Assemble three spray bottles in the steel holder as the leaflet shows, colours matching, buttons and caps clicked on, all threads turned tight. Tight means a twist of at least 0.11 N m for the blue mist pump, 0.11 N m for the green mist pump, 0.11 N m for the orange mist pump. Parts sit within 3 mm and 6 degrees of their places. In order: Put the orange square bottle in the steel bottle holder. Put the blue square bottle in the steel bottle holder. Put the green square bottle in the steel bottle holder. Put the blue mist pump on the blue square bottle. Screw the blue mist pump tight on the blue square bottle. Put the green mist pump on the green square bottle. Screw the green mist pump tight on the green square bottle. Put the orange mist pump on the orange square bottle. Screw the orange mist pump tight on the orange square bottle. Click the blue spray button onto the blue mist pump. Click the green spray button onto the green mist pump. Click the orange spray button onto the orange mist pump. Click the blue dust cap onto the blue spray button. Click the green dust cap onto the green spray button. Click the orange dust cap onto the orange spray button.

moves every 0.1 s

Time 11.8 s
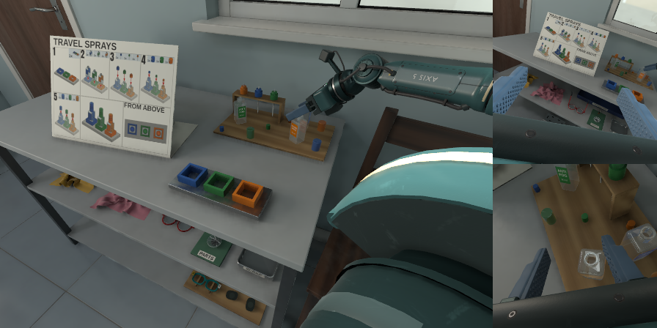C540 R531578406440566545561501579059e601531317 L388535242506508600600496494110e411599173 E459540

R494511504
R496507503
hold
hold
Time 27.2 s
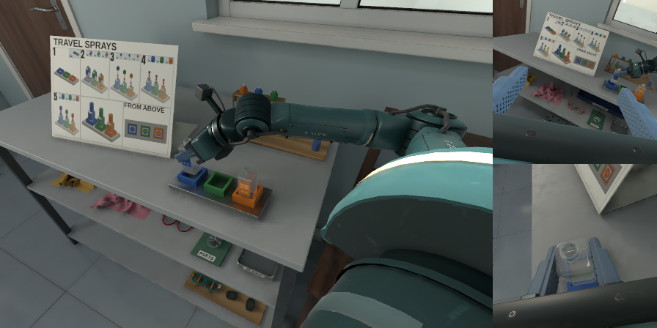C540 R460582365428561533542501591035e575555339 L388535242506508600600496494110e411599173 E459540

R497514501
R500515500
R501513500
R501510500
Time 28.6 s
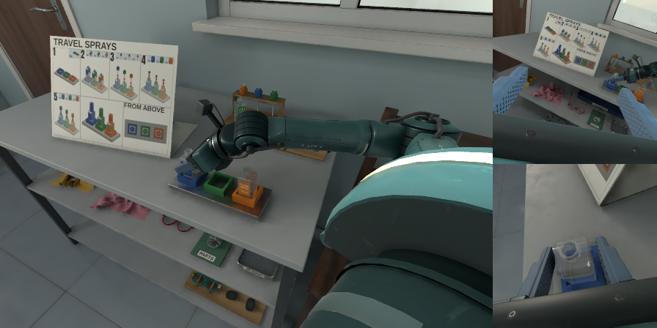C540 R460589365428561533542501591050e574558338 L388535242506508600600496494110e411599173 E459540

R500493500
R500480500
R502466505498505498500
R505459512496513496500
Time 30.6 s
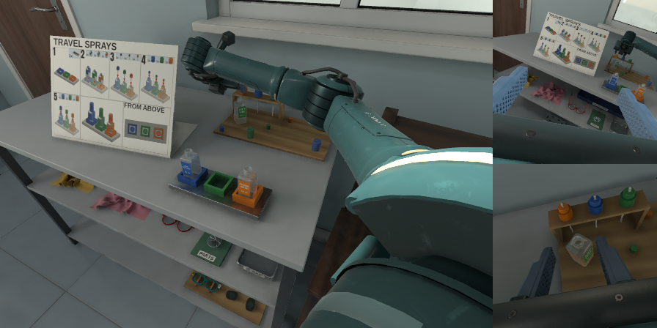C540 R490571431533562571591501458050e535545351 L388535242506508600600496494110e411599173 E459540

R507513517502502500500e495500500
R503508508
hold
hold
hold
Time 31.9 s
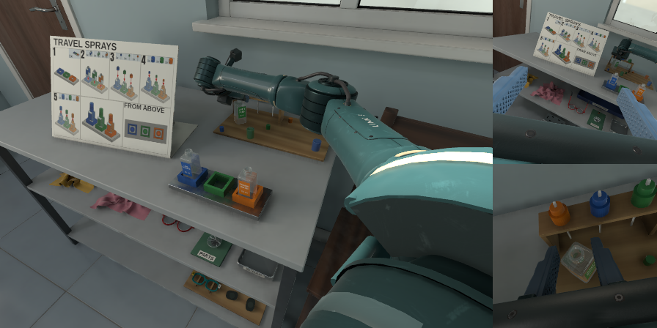C540 R493581438532561572591502458039e533546350 L388535242506508600600496494110e411599173 E459540

hold
R500501500500500500461
hold
hold
hold
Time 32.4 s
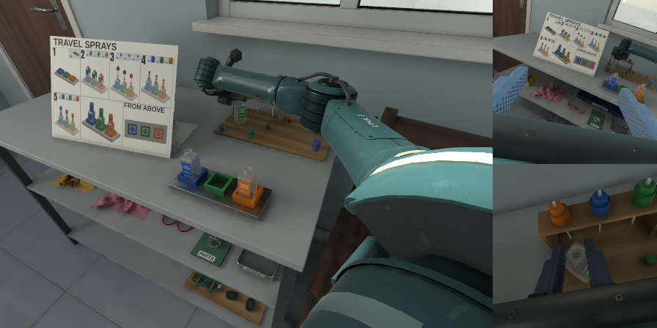C540 R493582438532561572591502458025e533546350 L388535242506508600600496494110e411599173 E459540

hold
hold
R499494496
R497485490500499500500
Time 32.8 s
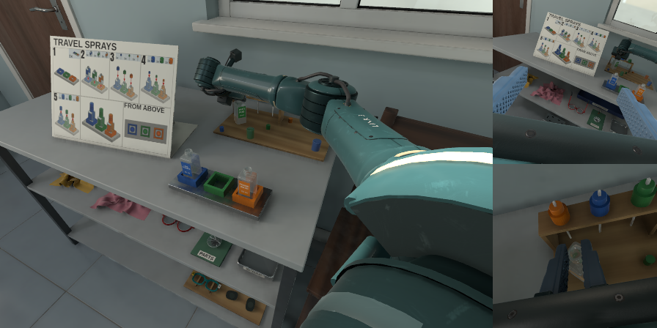C540 R493581437532561572591502458017e533546350 L388535242506508600600496494110e411599173 E459540

R496479482500492500500
R495478475500481500500
R496481470500471500500
R497485466499464500500
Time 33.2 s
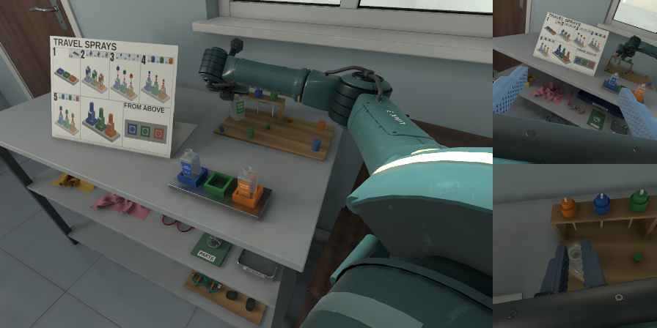C540 R491572428514561578598502482017e549543350 L388535242506508600600496494110e411599173 E459540

R497488463499459500500
R498491461500457500500
R499492459500456500500
R500495458499456500500
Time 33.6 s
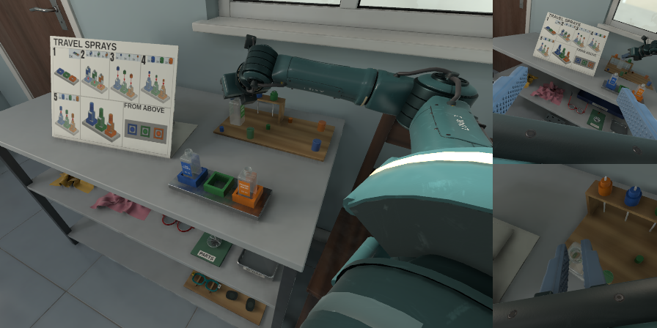C540 R490568412468561572592501540017e575541341 L387535242506508600600496494110e411599173 E459540

R500495458499457500500
R502496460500459500500
R503496462500462501500
R504497463500464501500
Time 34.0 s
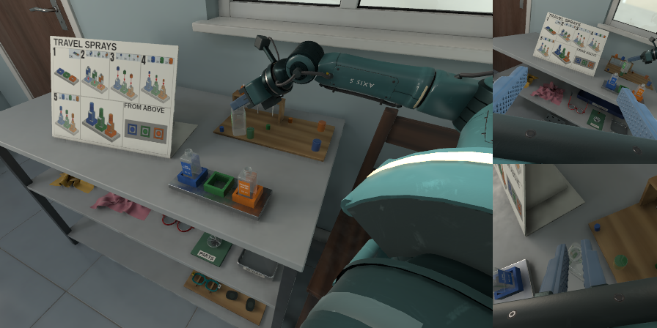C540 R491567395434561543555500583017e590538330 L387535242506508600600496494110e411599173 E459540

R504497463500464501500
R505497461500462500500
R506497456500458500500
R507497455500460501500
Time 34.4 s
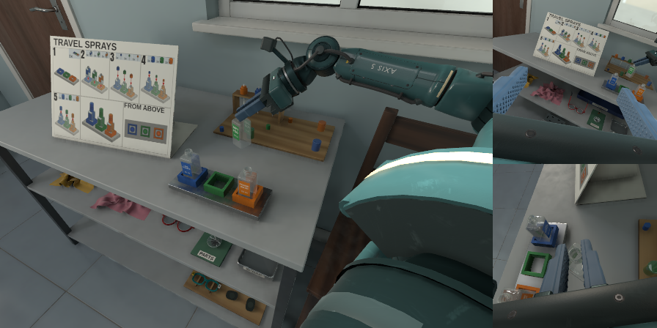C540 R493566378421562503504500600017e593537327 L388535242506508600600496494110e411599173 E459540

R508498456499465501500
R506501462499475501500
R502503470500487500500
R500504481
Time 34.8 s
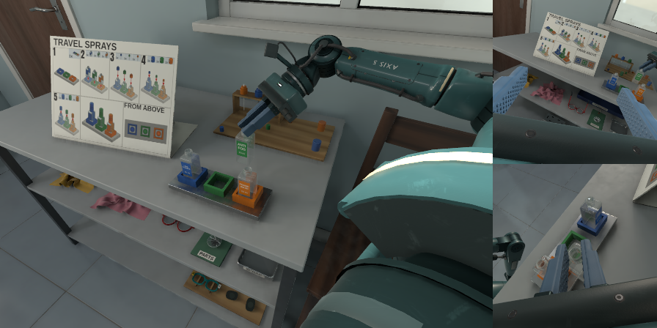C540 R495566362425561475468500595017e593537327 L388535242506508600600496494110e411599173 E459540

R500502492500499500500
hold
hold
R500500500
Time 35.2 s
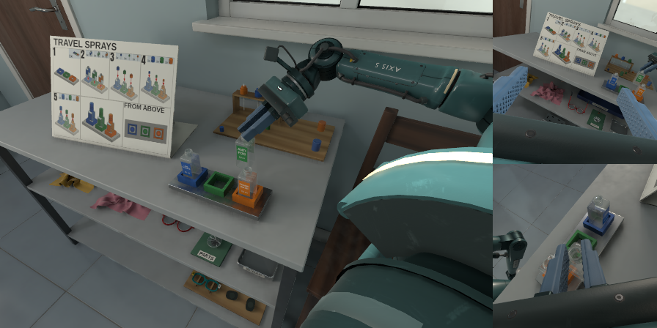C540 R495566360425561474467500595017e594537326 L388535242506508600600496494110e411599173 E459540

R493502497
R480504493
R470507489
R468510489
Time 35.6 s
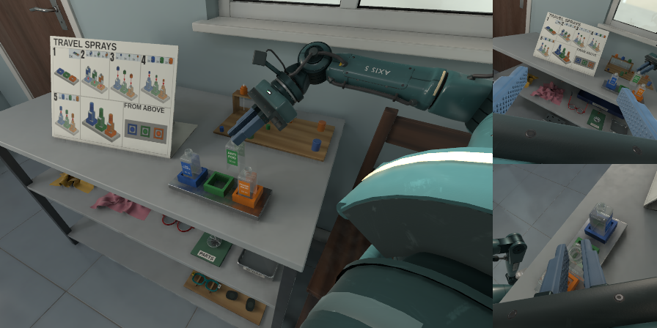C540 R490568358425561474467500595017e591538329 L388535242506508600600496494110e411599173 E459540

R473511490
R482512494499501500500
R491513497
R497514499500500500500
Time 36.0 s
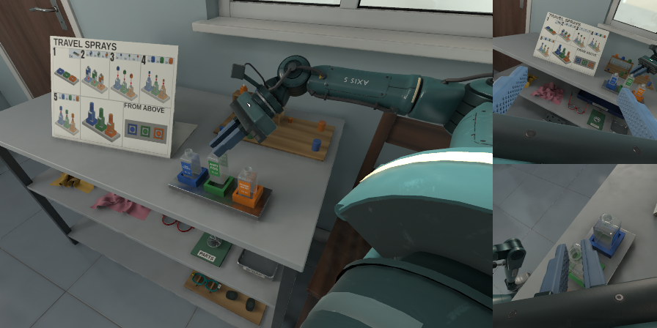C540 R480573355425561474468501595017e587540333 L388535242506508600600496494110e411599173 E459540

R499514499
R500513500
R501511501
R501507500
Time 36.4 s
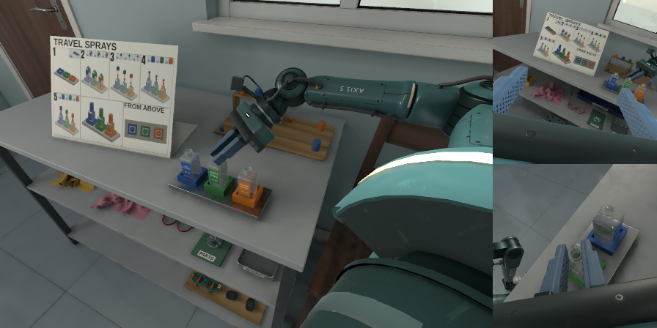C540 R480578355425561474468500595017e586541333 L388535242506508600600496494110e411599173 E459540

R500504500
hold
hold
R500501500500500500527
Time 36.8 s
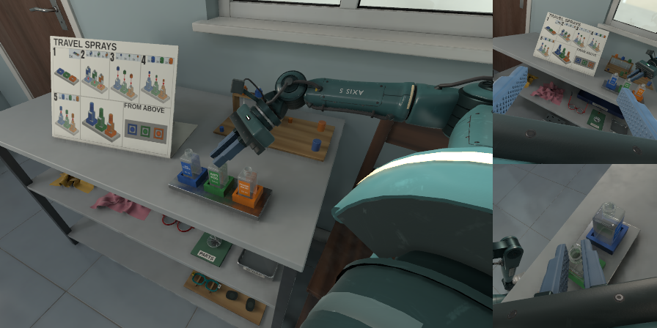C540 R480579355425561474468501595017e586541333 L388535242506508600600496494110e411599173 E459540

hold
hold
hold
hold
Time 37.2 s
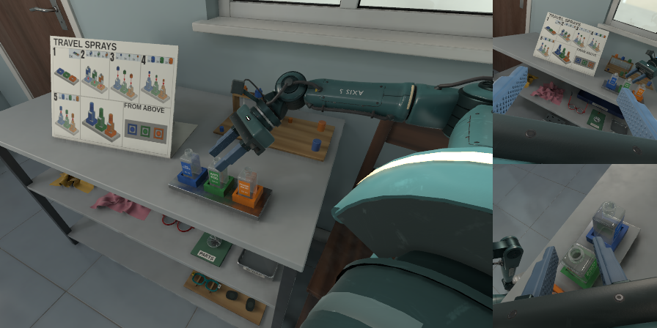C540 R480580355425561474468501595044e586541333 L388535242506508600600496494110e411599173 E459540

hold
R504495503
R511487508
R517483518500503499500
R520484531500508497500
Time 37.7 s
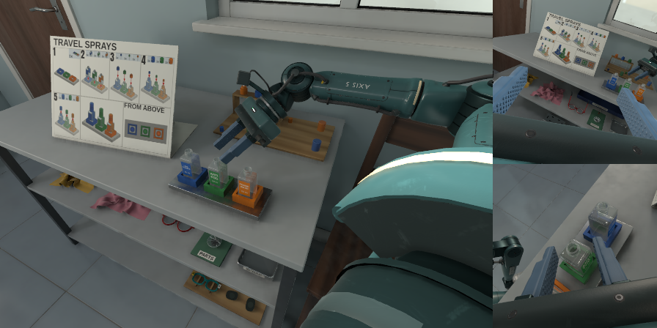C540 R483576357425561474468500595044e588540332 L388535242506508600600496494110e411599173 E459540

R519488541500513496500
R516492543500517495500
R514495543500519494500
R513496543500520495500
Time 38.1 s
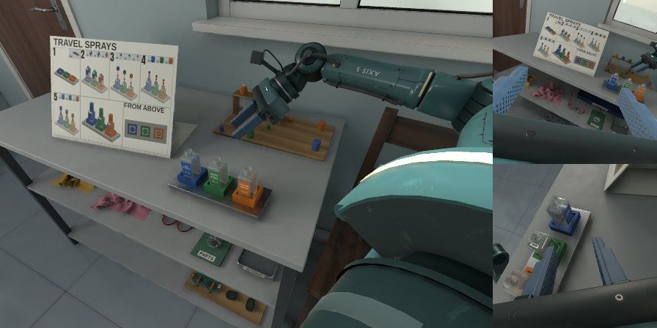C540 R490572373425566489488502599044e589539331 L388535242506508600600496494110e411599173 E459540

R513497544500520496500
R513497544500520497500
R512497544501521497500
R512498543501521498500
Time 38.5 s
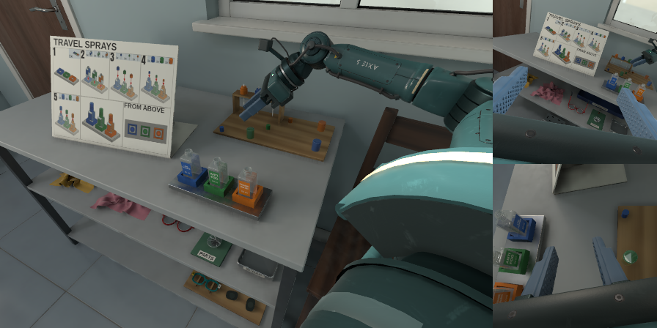C540 R496570394430570513521502598044e587539333 L388535242506508600600496494110e411599173 E459540

R512498543501521499500
R513498544501521499500
R513497544502520500500
R513497544502520501500
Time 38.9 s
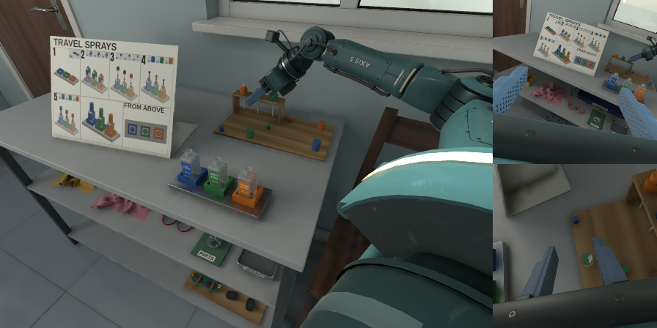C540 R502569412437570534549501587044e583540336 L388535242506508600600496494110e411599173 E459540

R513498543502521502500
R512499543503521502500
R512500543503518502500e485499510
R511500542503515502500
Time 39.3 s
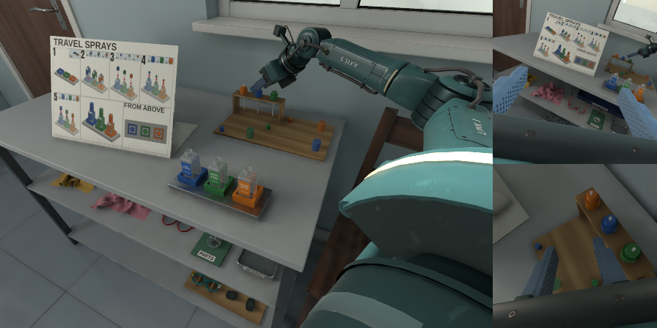C540 R507569430448567552571501570044e577541340 L388535242506508600600496494110e411599173 E459540

R509501537502510502500
R506505529501505501500
R503506519
R501503508
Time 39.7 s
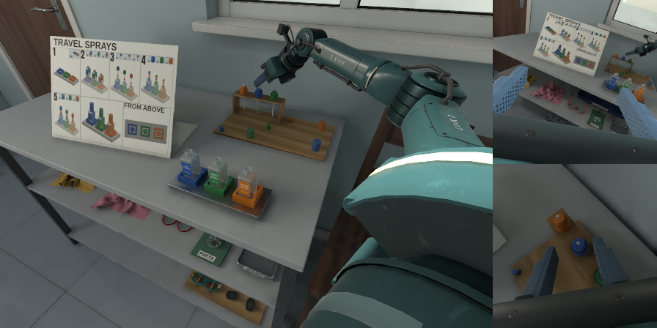C540 R510570443452566558577501563044e569542344 L388535242506508600600496494110e411599173 E459540

hold
hold
hold
R497510504
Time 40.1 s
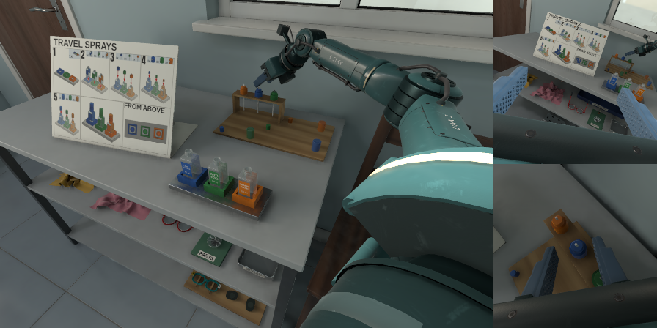C540 R510570443452566558577501563044e569542344 L388535242506508600600496494110e411599173 E459540

R494518508
R492521508
R494517507
R496513505
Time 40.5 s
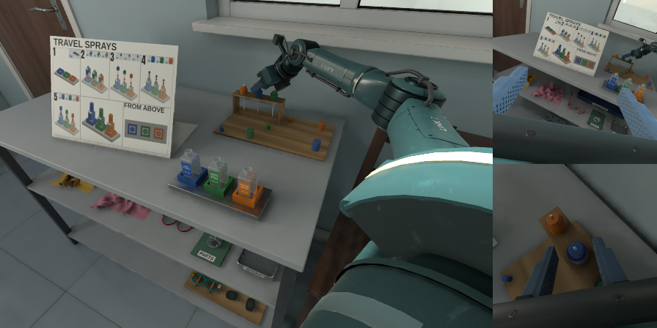C540 R507577446452566558577501563044e564544346 L388535242506508600600496494110e411599173 E459540

R498510504501501500500
R498505502
R499502500
hold
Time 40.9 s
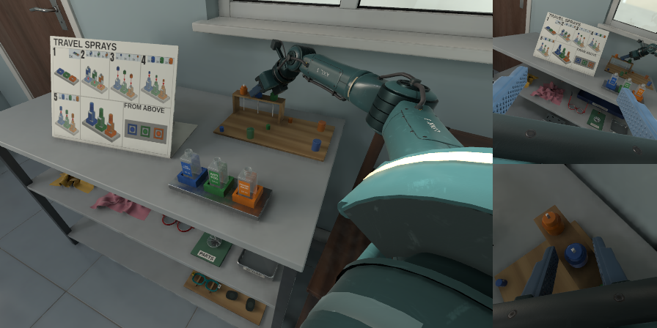C540 R507580447452565559578501563044e563545346 L388535242506508600600496494110e411599173 E459540

hold
R501500500500500500460
R500500500500500500460
R500500500500500500460
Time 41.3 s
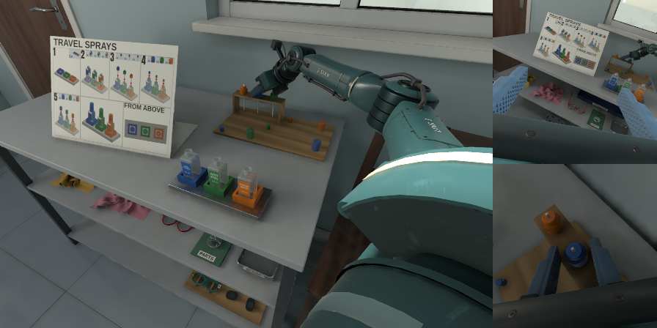C540 R507580447452565559578501563032e563545346 L388535242506508600600496494110e411599173 E459540

hold
hold
hold
R500498500
R500487500
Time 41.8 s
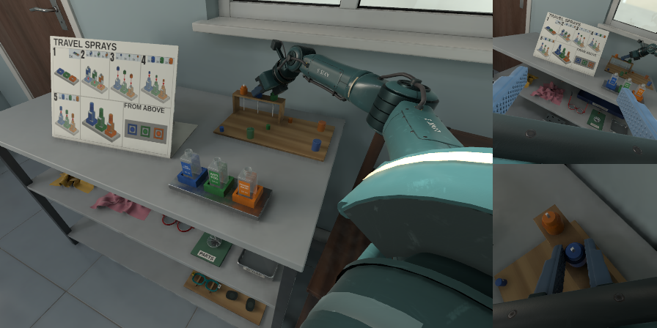C540 R507580447452565559578501563025e563545346 L388535242506508600600496494110e411599173 E459540

R500473500
R500458500
R499450497
R492455479499499500500
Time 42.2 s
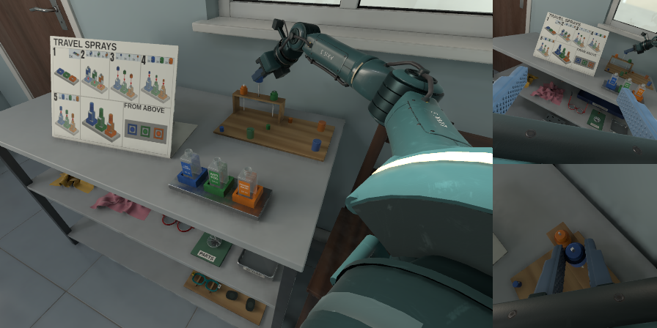C540 R507565447452565559578501563025e563540347 L388535242506508600600496494110e411599173 E459540

R485465458500498500500
R480480444500496500500
R477490437500496500500
R476498435499496500500
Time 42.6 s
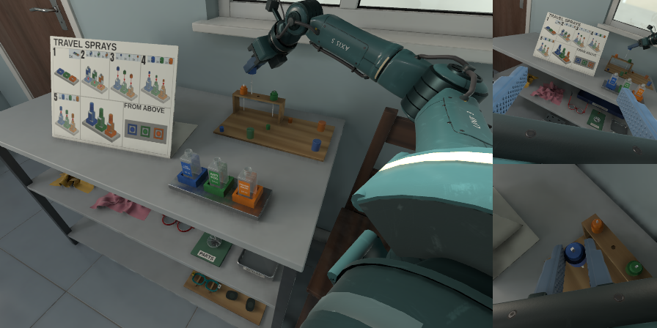C540 R499554426450565557575500566025e575538341 L388535242506508600600496494110e411599173 E459540

R476500435499496500500
R476500435499496500500
R475501434499496500500
R475501434499495500500
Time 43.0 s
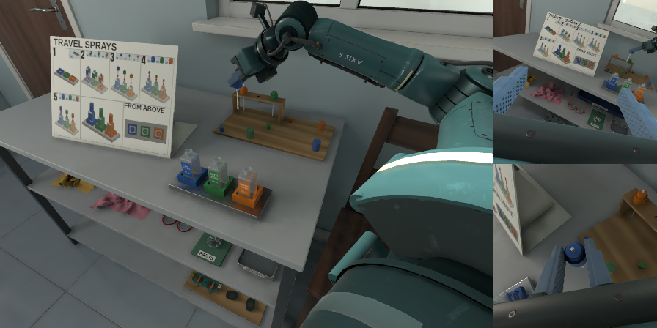C540 R490554402448565555573500569025e583537336 L388535242506508600600496494110e411599173 E459540

R476502434499495500500
R476502434499496500500
R476503436499496500500e493497505
R478504444e489496508 Le502499501
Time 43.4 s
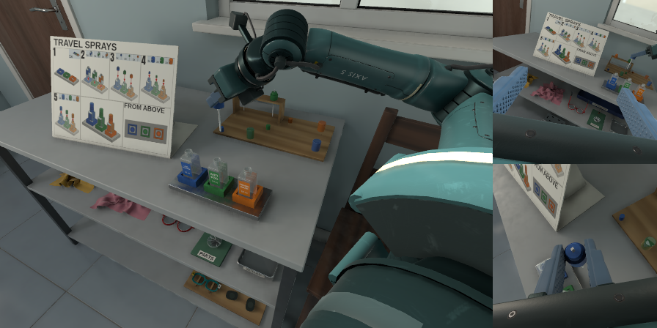C540 R479555372444565551568501573025e582537336 L388535242506508600600496494110e411599173 E459540

R481505454500498500500
R484507466
R488508476
R493506487499499500500
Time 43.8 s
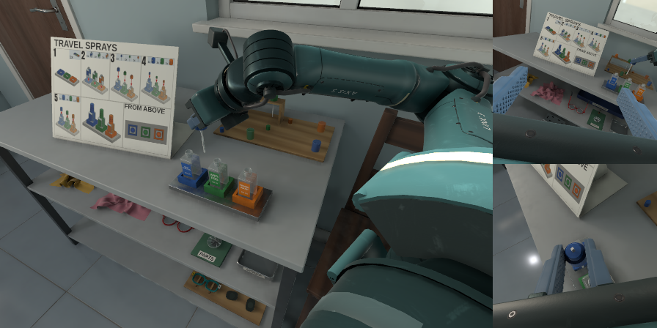C540 R473557357444565551567501574025e576537340 L388535242506508600600496494110e412600173 E459540

hold
hold
hold
R492501508
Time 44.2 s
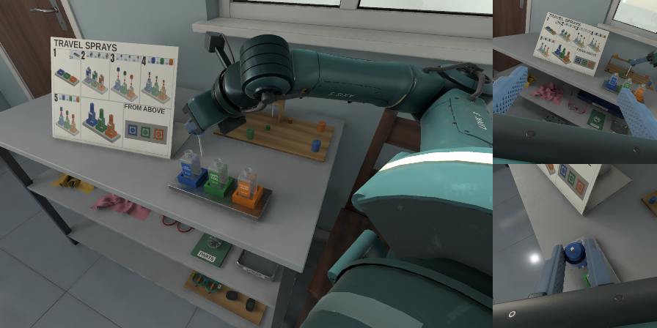C540 R472558356443566550566501575025e576538341 L388535242506508600600496494110e411600173 E459540

R484502514
R481503516
R483502515
R487503512
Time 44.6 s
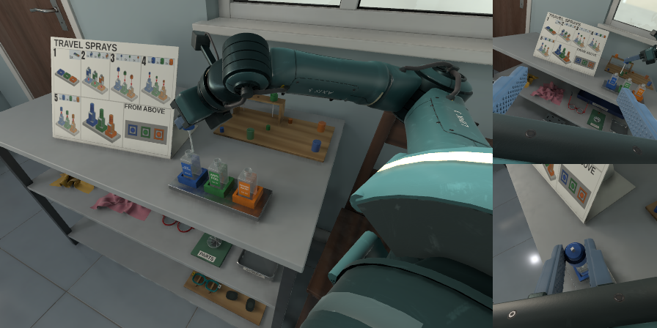C540 R465559362443566549566501575025e569539344 L388535242506508600600496494110e411600173 E459540

R491506508e494500504
R495513504e498500501
R498520501
R500528500
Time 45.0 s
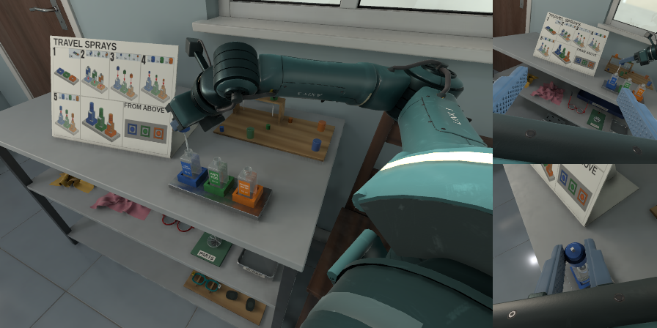C540 R463562364443566550566501575025e568539345 L388535242506508600600496494110e411599173 E459540

R501531500
R500527500
R500520499
R500515499
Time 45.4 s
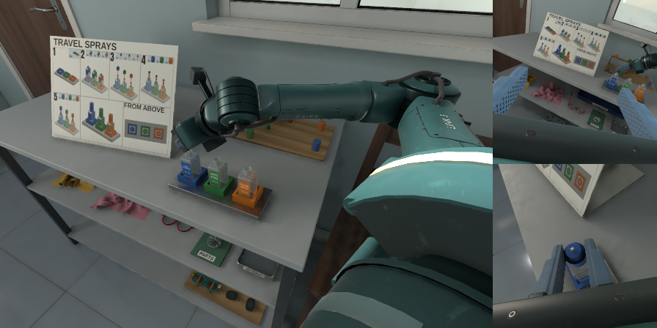C540 R463574364443566550566501575025e568542344 L387535242506508600600496494110e411599173 E459540

R500510500
R500508500
R500506500
R500504500
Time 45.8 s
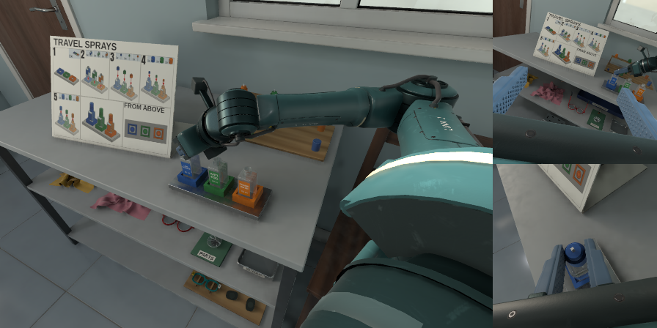C540 R463578364443566550566501575025e569544344 L388535242506508600600496494110e411599173 E459540

hold
hold
R500501500500500500519
hold
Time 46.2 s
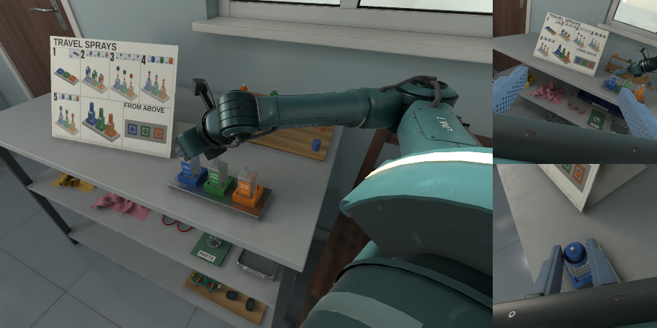C540 R463578364443565550566501575029e569544344 L388535242506508600600496494110e411599173 E459540

hold
hold
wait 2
R501495499
R503485498501498498500
